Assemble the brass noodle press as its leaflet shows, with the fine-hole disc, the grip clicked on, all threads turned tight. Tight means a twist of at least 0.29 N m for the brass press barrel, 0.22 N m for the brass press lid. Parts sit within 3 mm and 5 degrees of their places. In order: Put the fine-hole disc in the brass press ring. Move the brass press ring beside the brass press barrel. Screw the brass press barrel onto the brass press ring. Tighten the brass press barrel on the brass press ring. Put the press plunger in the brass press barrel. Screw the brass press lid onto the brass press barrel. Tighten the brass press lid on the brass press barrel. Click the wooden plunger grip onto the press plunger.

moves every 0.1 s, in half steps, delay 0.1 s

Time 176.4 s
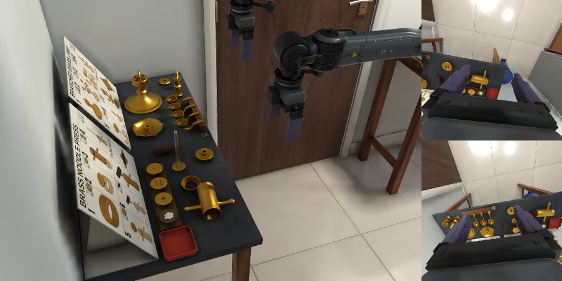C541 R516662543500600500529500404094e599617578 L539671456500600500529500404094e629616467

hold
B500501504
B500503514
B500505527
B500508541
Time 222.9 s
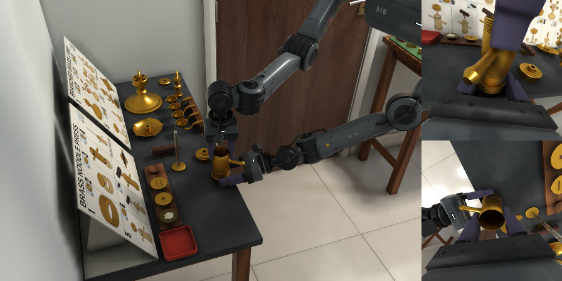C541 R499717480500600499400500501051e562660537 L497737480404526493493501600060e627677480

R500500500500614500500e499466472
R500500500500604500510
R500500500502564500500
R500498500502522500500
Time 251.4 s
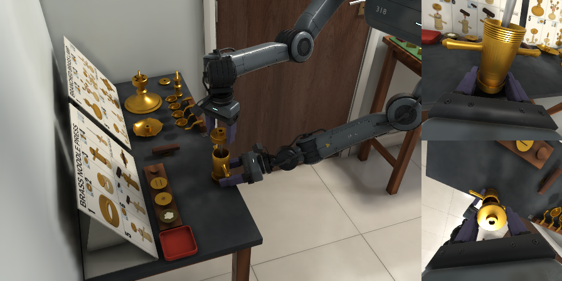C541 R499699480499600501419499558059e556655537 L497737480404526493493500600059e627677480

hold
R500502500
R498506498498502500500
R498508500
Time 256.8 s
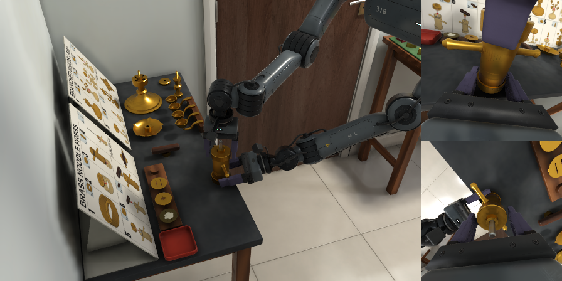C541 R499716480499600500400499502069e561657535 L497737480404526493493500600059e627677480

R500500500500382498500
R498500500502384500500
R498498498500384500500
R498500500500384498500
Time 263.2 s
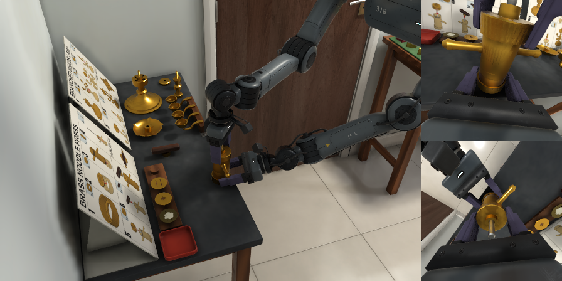C541 R499716481500600499449499414059e562665542 L497737480404526493493499600059e627677480

R500498498502618500500
R500498498500616500500
R498498498500616500500
R498498498500618500500
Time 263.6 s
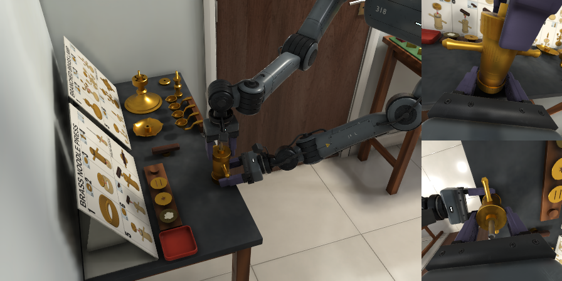C541 R499716480499600499401499486059e562660537 L497737480404526493493499600059e627677480

R498498498500608500510
R498496500500566502500
R498496500500522502500
R498498500
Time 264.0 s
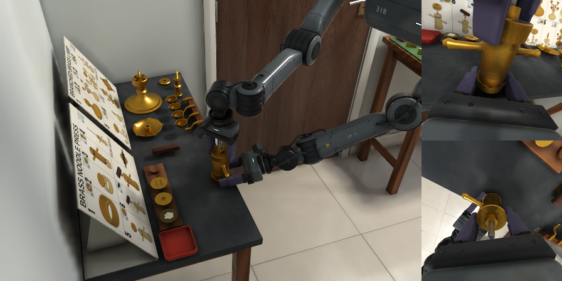C541 R499716480499600499417500556060e562653531 L497737480404526493493500600059e627677480

R500500500500492500500
R500500500502450500500
R498500500502406500500
R500502500502386500500
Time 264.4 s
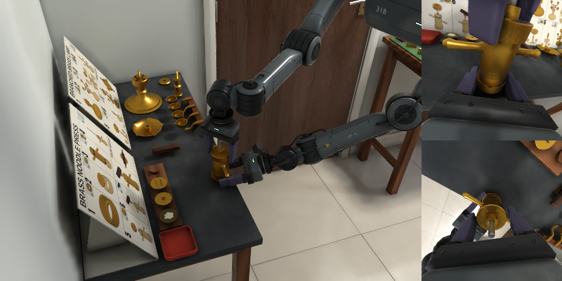C541 R499716480499600500410499544069e561654532 L497737480404526493493500600059e627677480

R500500500500382498500
R500500500500382498500
R500500500500382500500
R500500500502384500500
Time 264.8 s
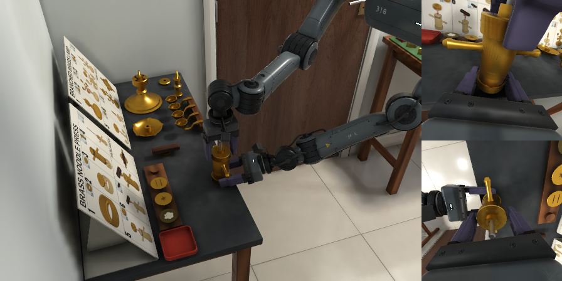C541 R499716480500600500409500458069e561660538 L497737480404526493493500600059e627677480

R498500500502384500500
R498500500500384500500
R498500500500382498500
R498500500500382498500
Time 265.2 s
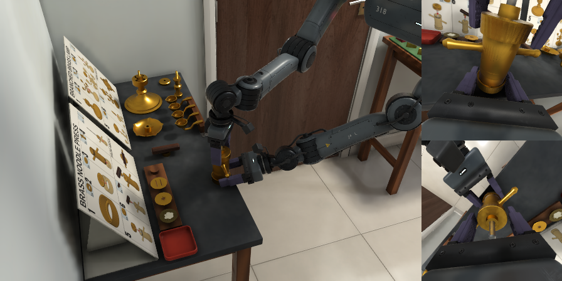C541 R499716480499600501487501401069e562666543 L497737480404526493493500600059e627677480

R498498500500384500500
R500500500502384500500
R498500500502384500500
R498500500500384500500
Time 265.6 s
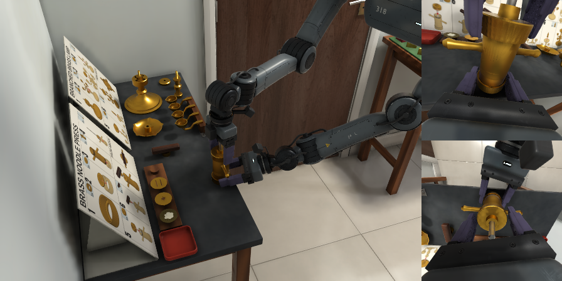C541 R499716480499600501570502428069e562667545 L497737480404526493493500600059e627677480

R498500500500384500500
R500500500502384498500
R498498500502384498500
R498498498502382500500
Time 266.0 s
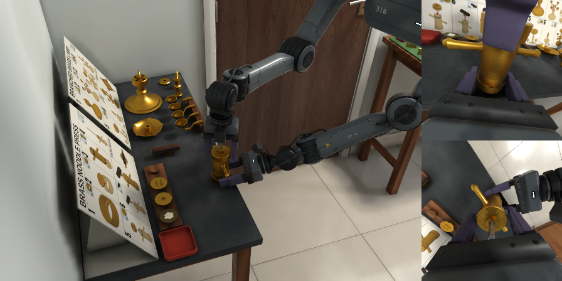C541 R499716481498600501600502498069e561667545 L497737480404526493493500600059e627677480

R498498498500382500500
R500500500500384500500
R500500500502384500500
R500500500502384500500
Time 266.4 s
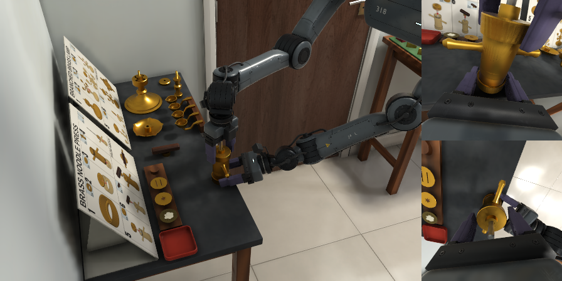C541 R499716480498600500564502577069e557663545 L497737480404526493493500600059e627677480

R498498498502384498500
R498498500502382498500
R498498498500384500500
R498500500500384500500
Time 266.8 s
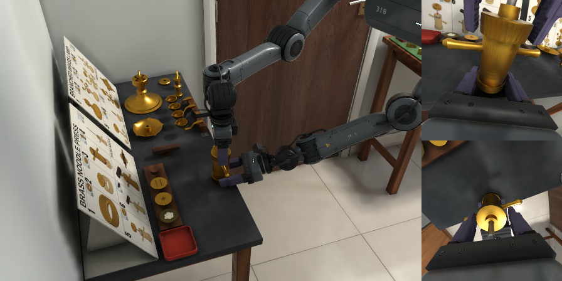C541 R499716480498600500480500598069e550655544 L497737480404526493493500600059e627677480

R500498500502392498460
R498498500502432498460
R498498500500476500460
hold
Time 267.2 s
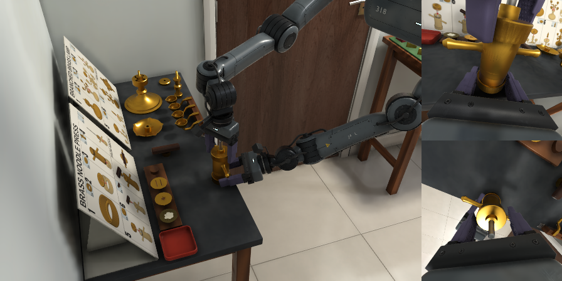C541 R499716480499600500419499559069e545647543 L497737480404526493493500600059e627677480

R500500498500502500460
R498500498500502500490
R498500500500502500490
R498500500500500500490
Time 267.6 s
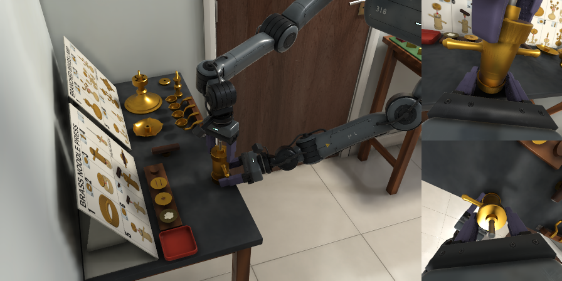C541 R499716480499600500419499558059e545647544 L497737480404526493493500600059e627677480

R498500500500500500500
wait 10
R500502498
hold
hold
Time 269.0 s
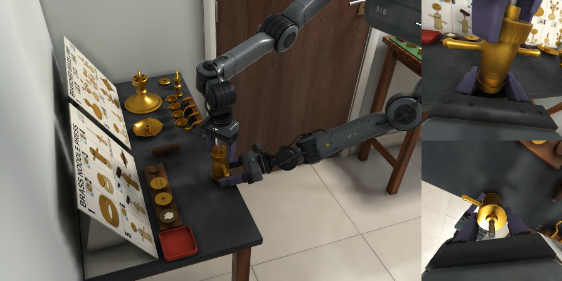C541 R499716480499600500419499558059e545647543 L497737480404526493493500600059e627677480

R500502500498548500500
R500502500498596500500e520536505
R500502498498614500500
R500502498498616500500
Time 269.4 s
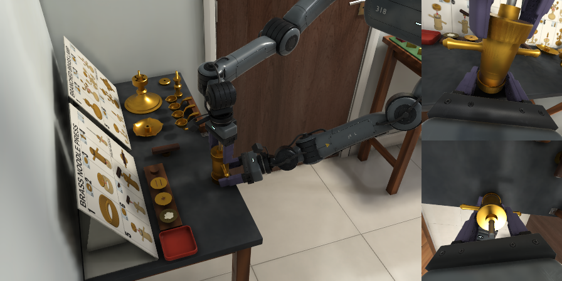C541 R499716480499600500453500588059e547650544 L497737480404526493493500600059e627677480

R498502500498616500500
R498502500498616502500
R498502500498616502500
R498502500498616502500
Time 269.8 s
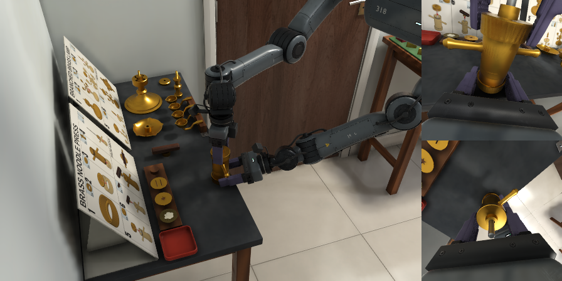C541 R499716480499600501538500593059e553658544 L497737480404526493493501600059e627676480

R498502500496614502500
R498502502496614502500
R498502502498616502500
R498504502498616502500
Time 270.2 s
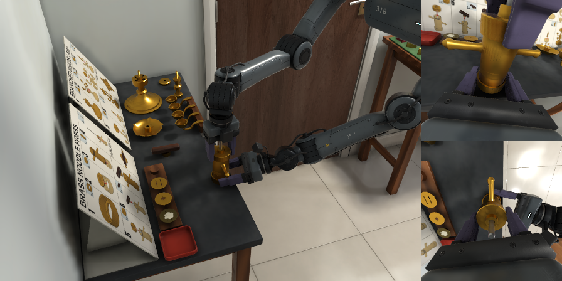C541 R499716480499600500595500531059e558664545 L497737480404526493493501600059e627676480

R498504502498614502500
R498504502500614502500
R498504502500616502500
R500502502500616502500
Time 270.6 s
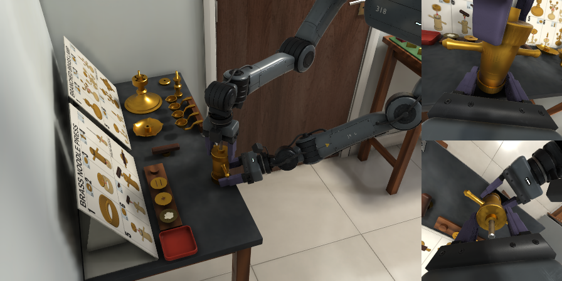C541 R499716480500600500578500438059e562667545 L497737480404526493493500600059e627676480

R500502502500614502500
R500504502502614502500
R500504502502614500500
R500504502500614500500
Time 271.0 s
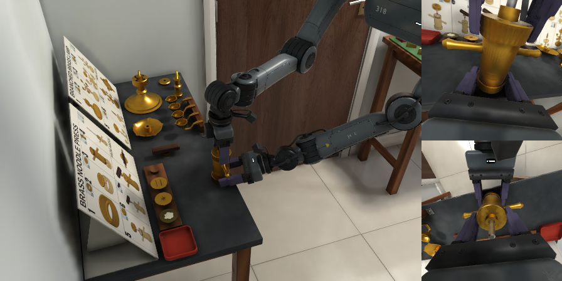C541 R499716480500600500503500400059e562666544 L497737480404526493493499600059e627677480

R500502502500614500500
R500502500502614500500
R502502500502614500500
R502502500500612500500
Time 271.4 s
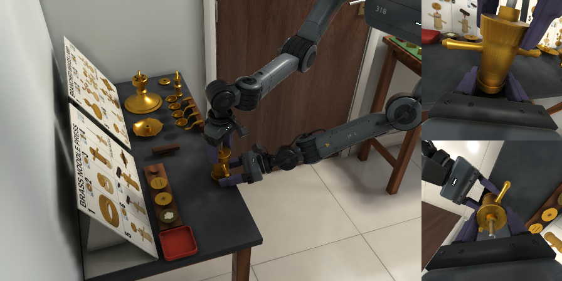C541 R499716480500600500433500426059e562664542 L497737480404526493493499600059e627677480

R500502500500614500500
R500502498500614500500
R500502498500614500500
R500502498500610500500
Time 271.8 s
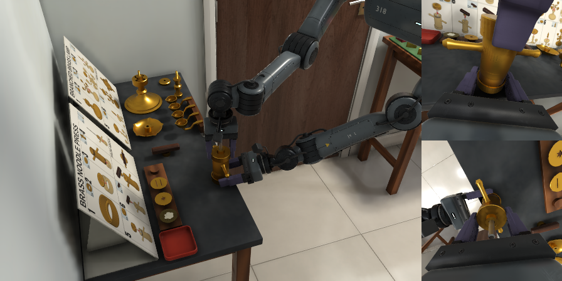C541 R499716480500600500400500504059e562659536 L497737480404526493493499600059e627677480

R500502498500596500500
R500502498500580500500
R500502500500570502500e502490490
R500502500498560502500
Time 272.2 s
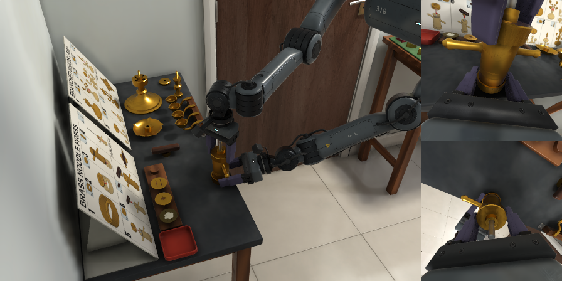C541 R499716480499600500425499566059e561651530 L497737480404526494494500600060e627676479

R500502500498536500500e502500500
hold
hold
hold
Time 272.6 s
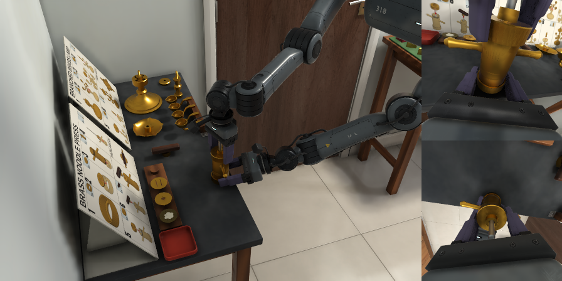C541 R499717480499600500440500580059e562651530 L497737480404526495494500600059e627676479

R500502500500502500512 L500498498498496502521
hold
hold
hold
R500500498 L502500500500498500500
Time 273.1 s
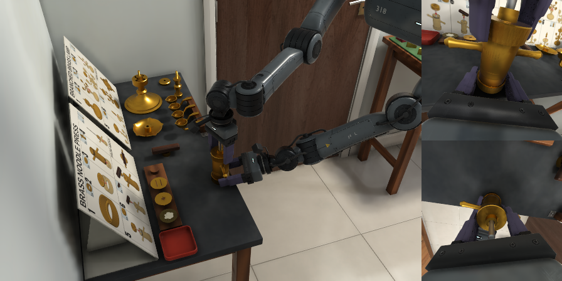C541 R499717480499600500440500580070e562651530 L496736480403525494493500600073e627676480

hold
R500484498e496502504 L514502501
R498458500e487504513 L534498502
R498432502500502500500e475504521 L558494503
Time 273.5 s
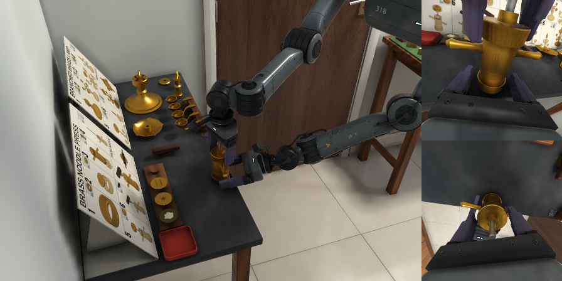C541 R499715480499600500441500581071e562651530 L498736480404525493493500600080e629678479

R494414502e460502536 L576488505
R481422513498504502475e456504544 L578472503
R461452530498508508500e464512544 L568454499
R440488543497512512500e482522537 L554436494
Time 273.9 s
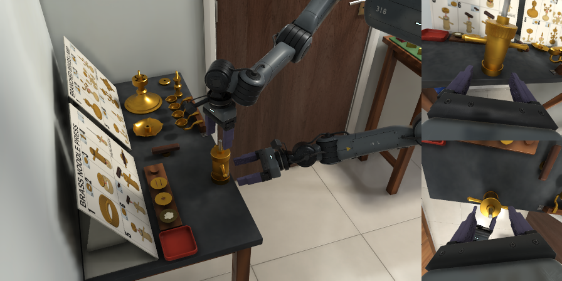C541 R497699481497600499442499582071e554652537 L513733481404526493493500600080e647686469

R420520552493516514500e497524524 L544422488
R408536558491518518500 L539414484
R405542562493518520500 L537414484
R405544562493518522500 L534422489
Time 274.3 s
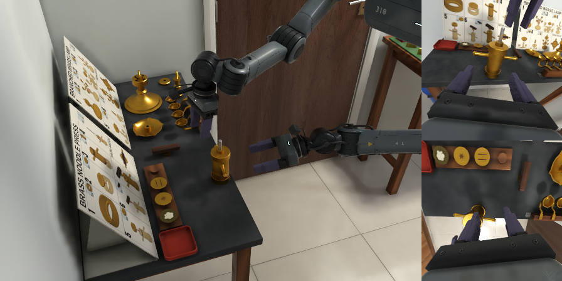C541 R481701492487599495452498588046e552656543 L523717479404526493493500600080e661687458

R409546560491518522500 L526438491
R416556554489518521500 L516458493
R428568545489518521500 L506482498
R443570535491516518500
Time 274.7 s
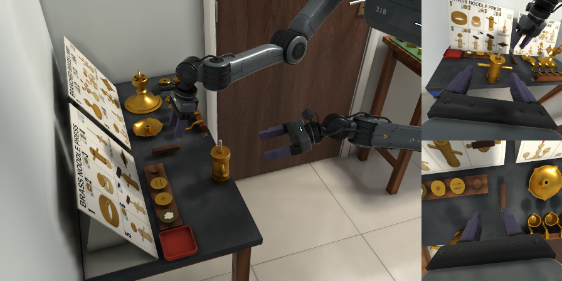C541 R461712505472596492465498594046e553659544 L530703477404526493493500600080e668685452

R463566524491514514500 L500500500
R479546513492508510500
R492522504
hold
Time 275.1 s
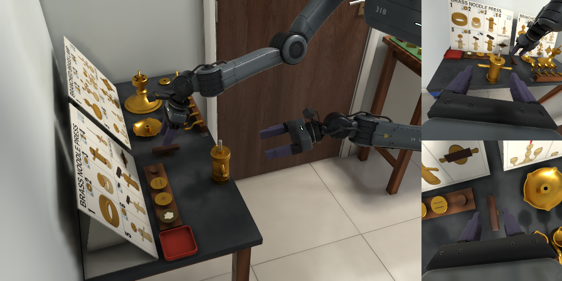C541 R452726511461591489474501597046e554661546 L530703477404526493493500600080e668685452

hold
hold
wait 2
L500502500
hold
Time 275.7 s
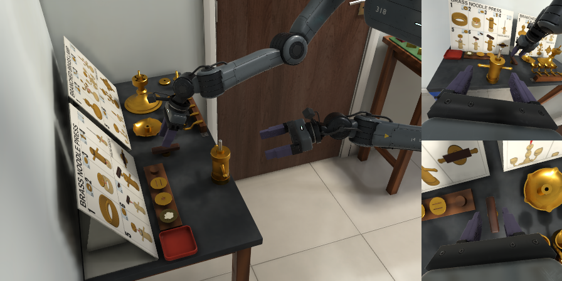C541 R452726511461591489474501597046e554661546 L530703477404526493493500600080e668685452

hold
hold
R502520500502502500500
R502538500
